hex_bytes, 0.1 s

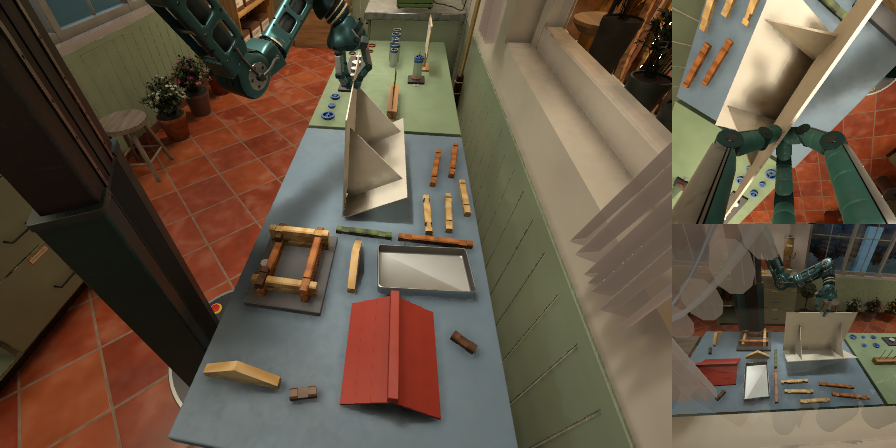R 32 365 881, 11 99 -1, -99 11 10, 0, tips 0 -12 150, 6 3 148, -5 3 148. Base. Camera 666, -2 71 70, 100 3 0

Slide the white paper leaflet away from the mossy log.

7D88A17F27FE802818E75800800800800800800800800800800800800
